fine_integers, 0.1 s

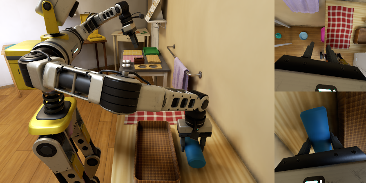R 553 -273 45, 7 -1 -100, -99 14 -7, 59. L 389 280 310, 36 -9 -93, -25 -97 0, 41. Base. Camera 303 -754 553, 8 88 -47, 100 -9 -1
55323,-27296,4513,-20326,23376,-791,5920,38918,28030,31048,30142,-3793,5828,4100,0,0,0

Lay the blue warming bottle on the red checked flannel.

54784,-25969,8813,-20307,23379,-803,4931,38872,28069,31078,30145,-3780,5824,4100,-2,0,-3
